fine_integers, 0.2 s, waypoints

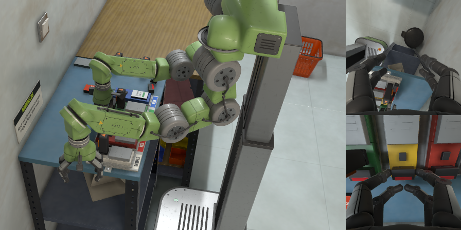R 481 6 47, 0 1 -100, 0 100 1, 47, tips 19 -31 146, 18 32 146, -18 9 141, -18 -9 141. L 441 407 164, 0 0 -100, 96 27 0, 76, tips 18 46 146, 18 -46 147, -18 -46 147, -18 46 147. Base. Camera 127 1242 1226, 5 -74 -67, -99 -14 9
48120,587,4725,7,-31404,-79,4703,1878,-3136,14644,1842,3167,14650,-1842,873,14093,-1842,-855,14081,44130,40666,16408,18920,25033,-11,7615,1840,4604,14623,1842,-4611,14651,-1842,-4614,14654,-1842,4624,14657,0,0,0

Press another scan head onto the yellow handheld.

48109,614,5057,8,-31407,-71,6010,1878,-3806,14644,1842,3704,14650,-1842,3008,14555,-1842,-3046,14545,44091,40659,16420,18921,25034,-23,7678,1842,4654,14644,1842,-4670,14645,-1842,-4689,14649,-1842,4582,14654,10,54,4
